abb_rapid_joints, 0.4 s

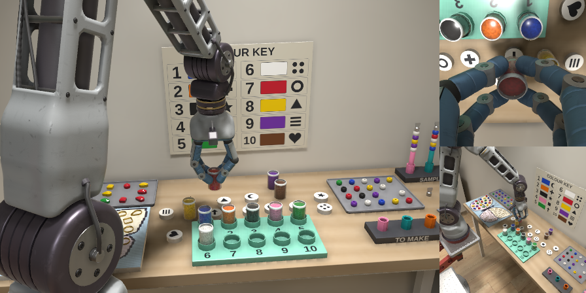R joints 34 12 126 3 38 -124, 660 -229 125, 6 -1 -100, 3 100 -1, 6, tips 19 -11 146, 18 11 146, -18 10 146, -18 -11 146. Torso joints 345. Camera -156 -170 537, 92 -8 -39, -10 -99 -3
MoveAbsJ [33.7,12.4,126.1,2.5,38.2,-123.6], vmax, fine, tool0;
g_MoveTo 6.0;
Set_thumb [19.0,-11.1,145.8];
Set_index [18.4,10.9,145.7];
Set_middle [-18.4,10.4,146.0];
Set_ring [-18.4,-10.9,146.0];
Set_torso [345.0];

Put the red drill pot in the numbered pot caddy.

MoveAbsJ [43.6,8.1,136.0,1.6,33.1,-133.1], vmax, fine, tool0;
g_MoveTo 0.0;
Set_thumb [18.9,-9.6,145.2];
Set_index [18.4,8.7,144.9];
Set_middle [-18.4,7.6,145.0];
Set_ring [-18.4,-7.9,144.9];
